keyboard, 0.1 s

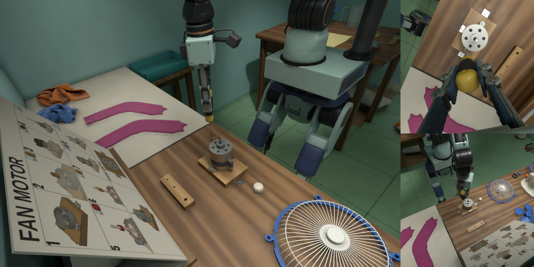R -12 335 559, 2 100 -2, -10 -1 -100, 31. Base. Camera 1338, -6 63 78, 100 10 0

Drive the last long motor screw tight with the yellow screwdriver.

> e12 x10
